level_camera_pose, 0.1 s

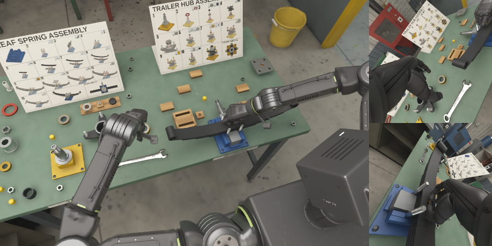R 211 903 499, -5 100 7, -100 -5 1, 3, tips 12 28 91, 17 49 92, 5 37 60, -8 35 53, -18 34 48. L -110 755 392, 0 100 0, -14 0 -99, 38, tips 13 -5 104, 12 -74 105, 6 -37 62, -8 -34 55, -18 -33 50. Base. Camera 988, 3 88 48, 100 -3 0
R553726375495600507400495501003t500500500i500500500m500500500r500500500l500500500 L472689348500600500486500401038t500500500i500500500m500500500r500500500l500500500 B500500500

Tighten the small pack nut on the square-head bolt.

R553726375495600507400495501000t505505497i500495497m500500499l501500499 L473689348500600500486500401038i501499500m500500499r500500499
